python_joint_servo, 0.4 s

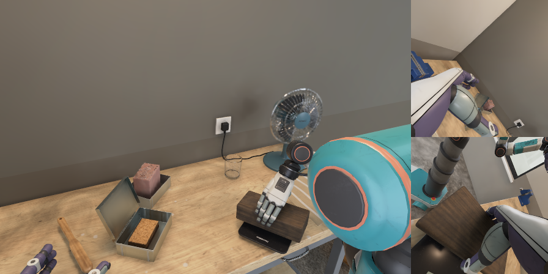R joints -38 45 63 133 -86 99 109, 229 -422 90, 18 -23 -96, 26 95 -18, 93, tips 16 -8 122, 22 109 115, 5 109 119, -12 112 116, -28 104 97. L joints 36 19 7 115 77 -75 69, 526 112 329, -4 -100 -3, -99 3 10, 93, tips 15 10 122, 21 -103 119, 4 -105 123, -13 -106 119, -28 -101 98. Torso joints 412. Camera 232 346 703, 28 -86 -43, -95 -32 3
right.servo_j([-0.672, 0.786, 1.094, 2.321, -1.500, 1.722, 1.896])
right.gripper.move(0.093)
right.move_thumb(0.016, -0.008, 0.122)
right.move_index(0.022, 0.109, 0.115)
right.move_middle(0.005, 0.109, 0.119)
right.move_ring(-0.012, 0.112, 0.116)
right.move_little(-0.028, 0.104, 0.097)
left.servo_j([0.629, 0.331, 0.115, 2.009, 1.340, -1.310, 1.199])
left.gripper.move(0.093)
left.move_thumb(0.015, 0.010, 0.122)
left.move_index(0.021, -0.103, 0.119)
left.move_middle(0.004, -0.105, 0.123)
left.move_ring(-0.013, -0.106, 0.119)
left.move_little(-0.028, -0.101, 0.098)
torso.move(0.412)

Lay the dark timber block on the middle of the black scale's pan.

right.servo_j([-0.670, 0.788, 1.091, 2.319, -1.500, 1.721, 1.899])
right.gripper.move(0.087)
right.move_thumb(0.010, 0.024, 0.121)
right.move_index(0.021, 0.087, 0.120)
right.move_middle(0.004, 0.100, 0.121)
right.move_ring(-0.011, 0.102, 0.120)
left.servo_j([0.628, 0.331, 0.116, 2.010, 1.341, -1.310, 1.198])
